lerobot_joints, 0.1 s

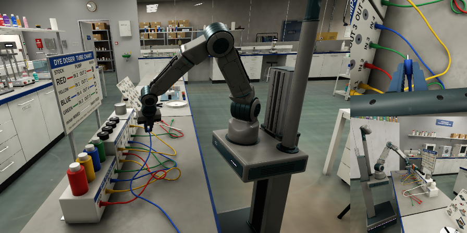R joints -35 32 -48 115 -5 36 81, 514 -125 176, 4 -45 -89, -100 -9 0, 13. Torso joints 554. Base. Camera 581 835 599, -20 -91 -35, -97 22 -3
{"j1.pos": -34.8, "j2.pos": 32.4, "j3.pos": -47.9, "j4.pos": 115.1, "j5.pos": -4.7, "j6.pos": 36.2, "j7.pos": 81.4, "grip.pos": 12, "t1.pos": 553.7, "forward.pos": 0.0, "left.pos": 0.0, "turn_left.pos": 0.0}

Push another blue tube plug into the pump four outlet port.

{"j1.pos": -26.5, "j2.pos": 29.6, "j3.pos": -42.1, "j4.pos": 118.5, "j5.pos": -8.5, "j6.pos": 24.3, "j7.pos": 66.6, "grip.pos": 0, "t1.pos": 553.6, "forward.pos": 0.2, "left.pos": 0.0, "turn_left.pos": 0.0}
